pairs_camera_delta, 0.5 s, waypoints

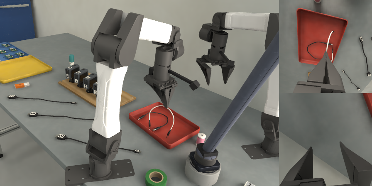R 324 -46 1024, -4 88 48, -97 7 -22, 75. L 95 43 867, -8 87 49, -76 26 -59, 0. Camera 563, 7 -87 -48

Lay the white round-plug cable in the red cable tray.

R: rotation rx=+0.0 ry=+0.1 rz=+0.0 | L: position x=+41 y=+37 z=+65 rotation rx=-0.2 ry=-0.1 rz=+0.1
